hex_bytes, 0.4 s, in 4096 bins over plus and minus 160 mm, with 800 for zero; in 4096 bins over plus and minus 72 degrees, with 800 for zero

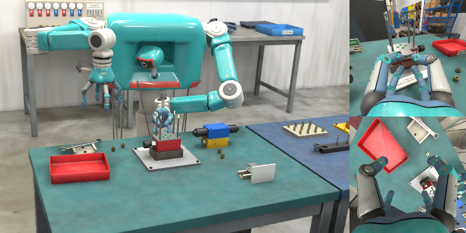R -220 486 1463, -1 100 1, 92 0 39, 103, tips 0 -58 123, 58 0 123, 0 58 123, -58 0 123. L -16 623 1614, 0 5 -100, -72 -70 -4, 25, tips 0 19 123, 19 0 123, 0 -19 123, -19 0 123. Base. Camera 707, 2 34 94, 100 -5 0

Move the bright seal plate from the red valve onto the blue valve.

8008008008008008002E280080080080080080080080080080080080080A7F79C1800800800CBB800800800800800800800800800800800800800800800
